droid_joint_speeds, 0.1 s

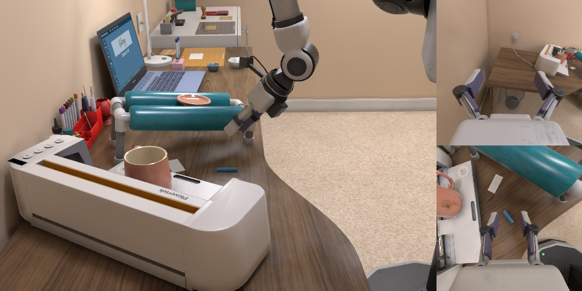R joints 125 18 138 49 56 -157, 408 -425 112, 25 -58 -77, -97 -17 -18, 42. L joints 133 53 112 89 -53 12, 586 335 261, 74 -67 -7, -66 -74 10, 96. Torso joints 644. Camera 1091 263 531, -60 -67 -43, -73 68 -2

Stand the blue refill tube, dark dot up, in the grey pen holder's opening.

[-0.64, -0.10, 0.05, -0.80, 0.84, -0.39, 0.59, 0.00, 0.00, 0.00, 0.00, 0.00, 0.00, 0.00, 0.000]
